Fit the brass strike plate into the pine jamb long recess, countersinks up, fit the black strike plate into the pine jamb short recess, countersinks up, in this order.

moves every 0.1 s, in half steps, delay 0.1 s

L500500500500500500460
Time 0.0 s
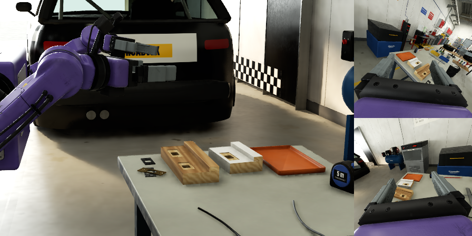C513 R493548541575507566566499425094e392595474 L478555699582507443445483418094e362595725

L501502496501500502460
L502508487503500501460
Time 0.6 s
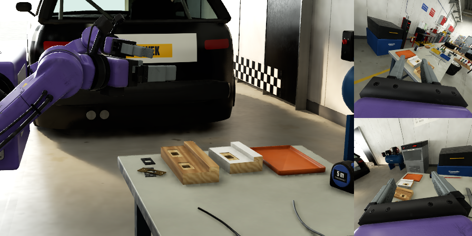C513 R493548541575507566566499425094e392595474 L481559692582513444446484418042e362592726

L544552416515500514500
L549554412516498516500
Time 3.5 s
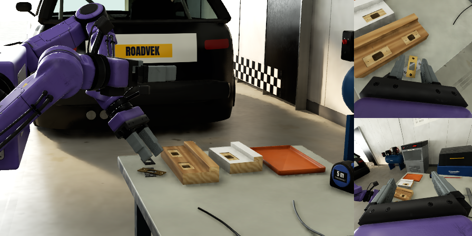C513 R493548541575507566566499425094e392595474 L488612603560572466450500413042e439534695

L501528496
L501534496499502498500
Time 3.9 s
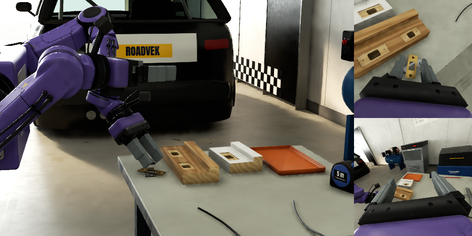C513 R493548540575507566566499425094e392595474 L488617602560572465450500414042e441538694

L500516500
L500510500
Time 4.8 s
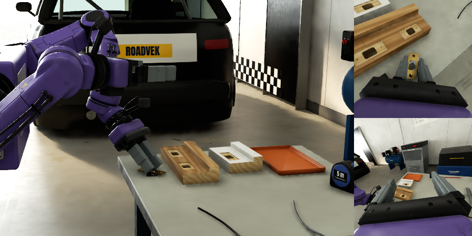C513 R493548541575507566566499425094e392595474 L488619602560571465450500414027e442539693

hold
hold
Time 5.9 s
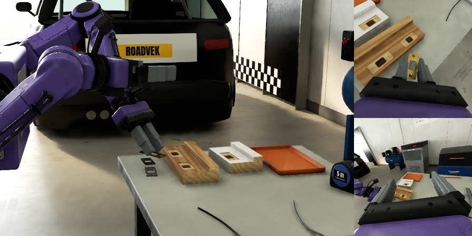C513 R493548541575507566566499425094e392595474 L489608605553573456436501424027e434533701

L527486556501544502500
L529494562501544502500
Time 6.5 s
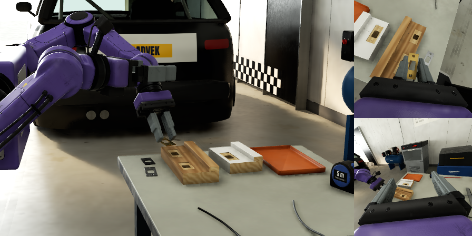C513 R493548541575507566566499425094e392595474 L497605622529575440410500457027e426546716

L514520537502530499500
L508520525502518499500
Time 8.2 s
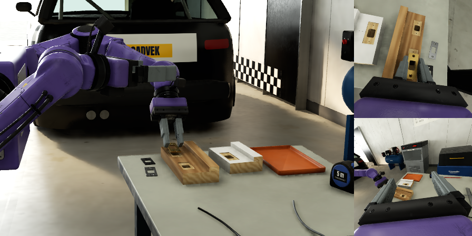C513 R493548540575507566566499425094e392595474 L501611624513575436404495474027e432552713

L503506489
L503504495
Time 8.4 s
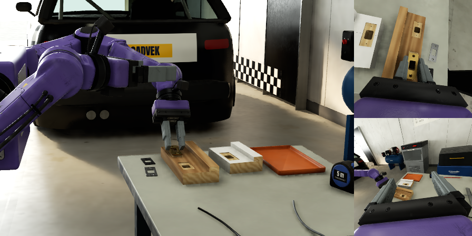C513 R493548541575507566566499425094e392595474 L502612622512576436404494474027e434552712

L503502497499500498500
L501502497501500496500
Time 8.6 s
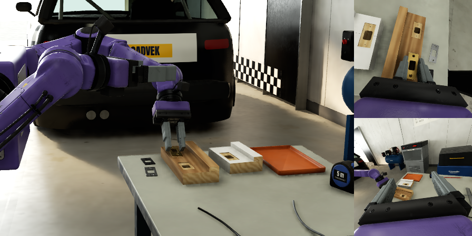C513 R493548541575507566566499425094e392595474 L502612622513576436404494474027e434552712

L499502498501500491500
L499500498503500489500
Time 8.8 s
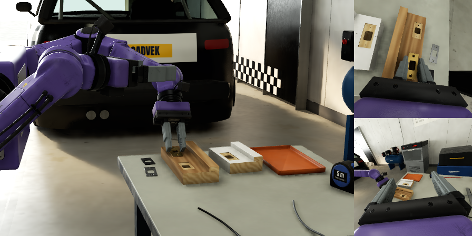C513 R493548541575507566566499425094e392595474 L502613622514575436404495474027e434552712

hold
hold
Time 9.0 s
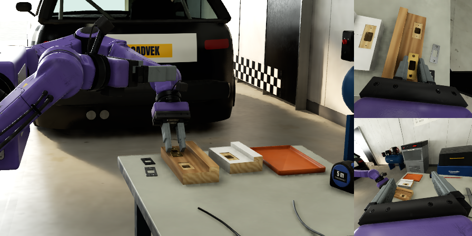C513 R493548541575507566566499425094e392595474 L502613621516575436403499474027e433552712

L500500500
hold
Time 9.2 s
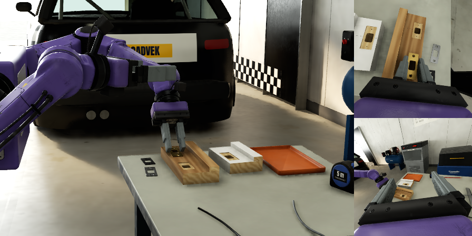C513 R493548541575507566566499425094e392595474 L502613621517575437403500474027e433552712

hold
L500500500500500500510
hold
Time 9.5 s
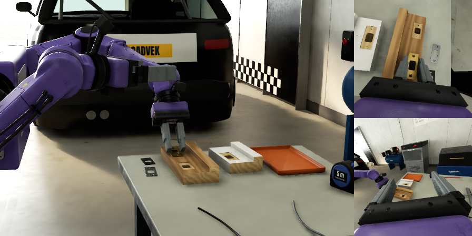C513 R493548541575507566566499425094e392595474 L502613621517575436403500474029e433552712

hold
hold
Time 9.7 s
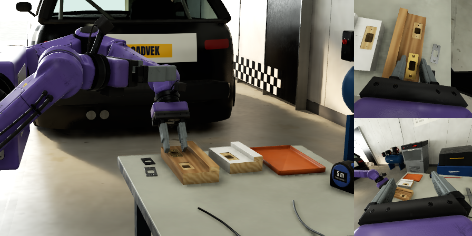C513 R493548541575507566566499425094e392595474 L502613621517575437403500474037e433552712

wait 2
R503500501501500504477 L499492503
R506502504504502507500 L497482505500498500500
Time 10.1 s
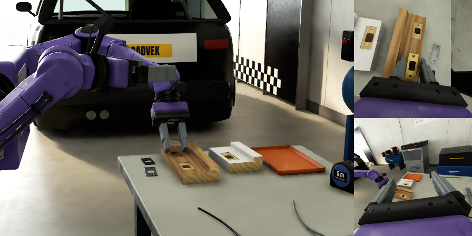C513 R493548541575507566566499425076e392595474 L502613621517575437403500474037e433552712

R510506511509504514500 L496468508500492500500
R514510518515506520500 L496462508502486499500
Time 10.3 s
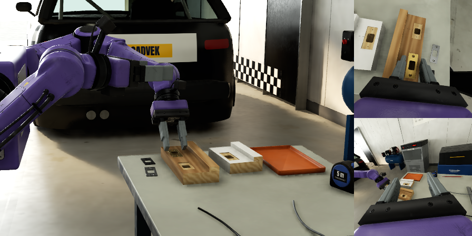C513 R493548541575508565565502424071e393594473 L502611622517575437404500473037e433552712

R520514523520506529500 L494460506500476500500
R523516526521508533500 L494464506499468498500
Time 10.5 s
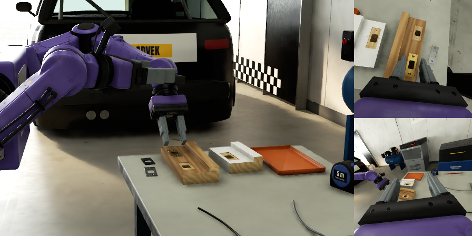C513 R495549543576510564563513423071e395591472 L501607623522576438406500467037e430548713

R526518527523508537500 L491472505499460498500e470448504
R526516527523508537500 L489480504501456497534
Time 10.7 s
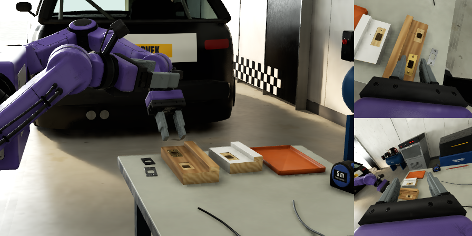C513 R498551546576515563559525423071e398588470 L501604623529575441410500456037e427544714

R526516527524508536500 L484488503502454499500
R526518527523510537500 L482494502500454500500
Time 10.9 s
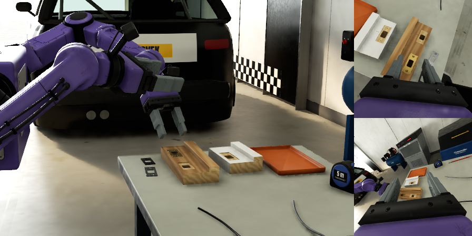C513 R500552548575519563554537424071e401584469 L499602623537575446417501444071e425538713

R524518528523510537500 L480496502500452500500
R523518530523510537500 L479498501499452498500
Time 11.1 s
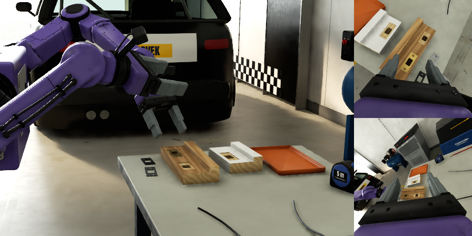C513 R502554551575523562547548426071e405581468 L498602624544575451426501433071e423532711

R519518532524508536500 L477498501499452498500
R514520531524508536500 L477500501500452500500
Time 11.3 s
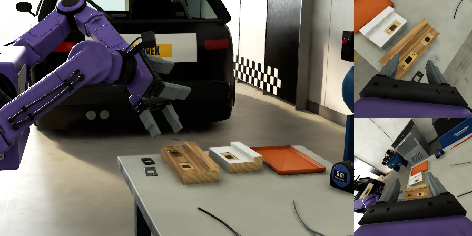C513 R504555553574526562541556428071e407579468 L496602624550575456433501426071e422529709

R511522532524508536500 L477500501500452500500
R509522535523510537500 L478500503500452500500
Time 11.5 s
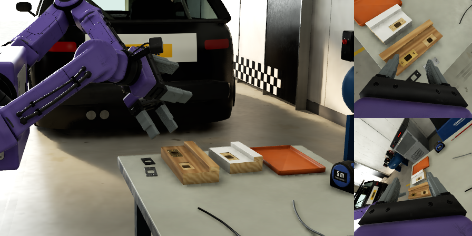C513 R505557555573529562533565432071e410576468 L494602624555575464445501417071e421524706

R508522537523510537500 L478502503499454498500
R505522536523508537500 L478506503499454498500
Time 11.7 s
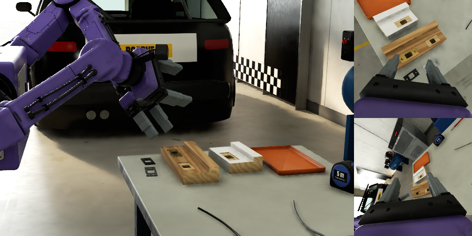C513 R506559559570534562520575437071e414572468 L491602624561575474460501408071e422521702

R505522536524508536500 L480512504499454498500
R505522536524508536500 L483518506499454498500
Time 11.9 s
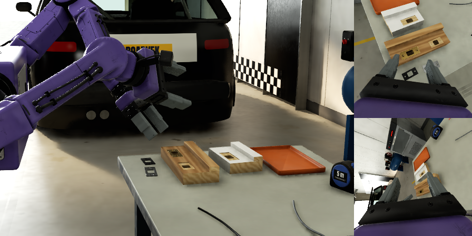C513 R507562563568537564510581442071e417569468 L490603624564575483473501404071e423519699

R505522536523508537500 L488522508500454500500
R505522536523508537500 L488524508500454500500
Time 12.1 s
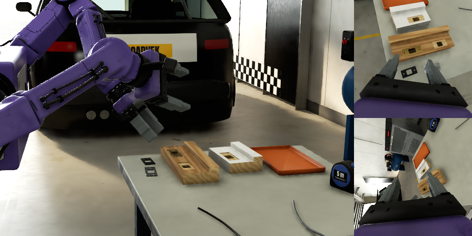C513 R507563565566539564502585447071e419568468 L489604625566574490484501401071e424519697

R505522536523508537500 L488524508500454500500
R505520536524508536500 L486526509499454498500
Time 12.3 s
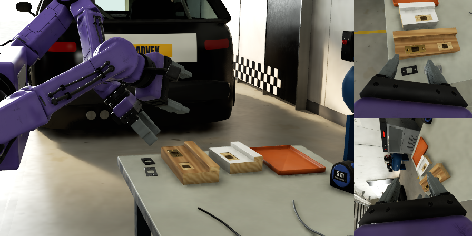C513 R508565568563542566490588453071e422565469 L488607625567575499498500400071e427518692

R505520534521508533500 L486524509499458498500
R503516528518508530500 L487520506499462498500
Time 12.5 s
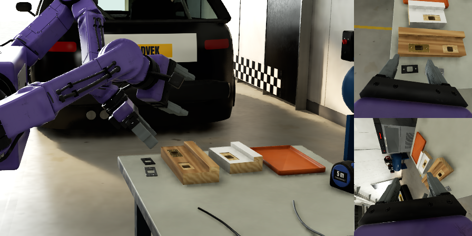C513 R508567572559544568477589462071e426562471 L486610626566574510515500401071e431517685

R503512522513506521500 L491516505500472500500
R501506515509504514500 L493510504500480500500
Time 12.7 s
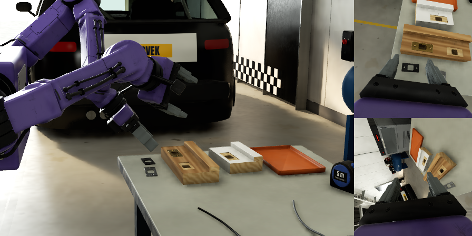C513 R508569575557546568469589466071e428560471 L485611627565574517525500403071e433518681

R501504508506502506500 L497506503
R499500504503500503500 L498502501
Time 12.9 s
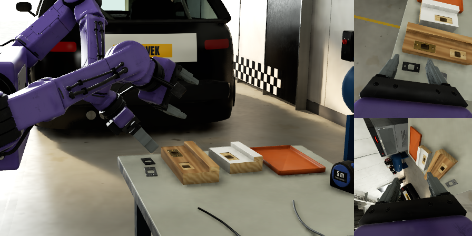C513 R509569575556546569467589468071e428560471 L485612627564574519528500404071e433518680

hold
R500500500
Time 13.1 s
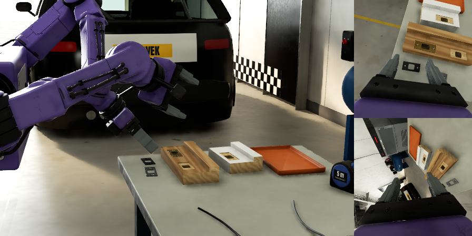C513 R509569576556546569466589469071e428560472 L485612627564574520529500404071e434518679

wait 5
L502506499
L504516501
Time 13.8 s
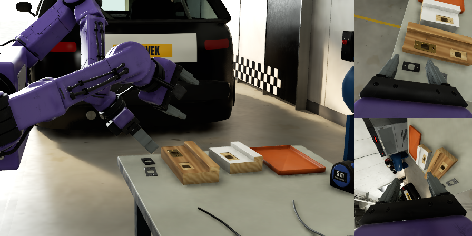C513 R509569576556546569466589469071e428560472 L485612627564574519529500404071e434518679

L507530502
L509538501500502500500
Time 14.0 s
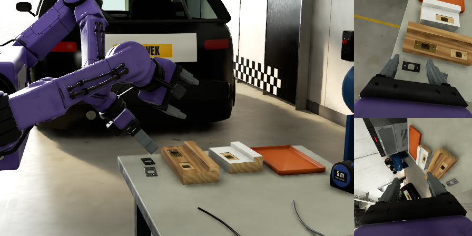C513 R509569576556546569466589469071e428560472 L485613627564574519529500404071e435519679

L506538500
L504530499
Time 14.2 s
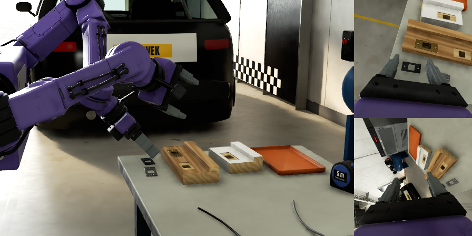C513 R509569576556546569466589469071e428560472 L486617627564574519529500404071e437521678

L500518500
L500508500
